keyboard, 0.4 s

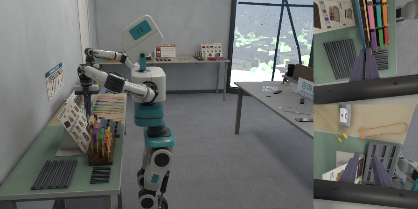R -504 541 2149, -1 100 -1, 100 1 8, 34. L -399 559 1567, 0 100 -1, 100 0 8, 4. Base. Camera 864, 0 31 95, 100 0 0

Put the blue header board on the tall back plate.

L> d9 f12 w25 x4
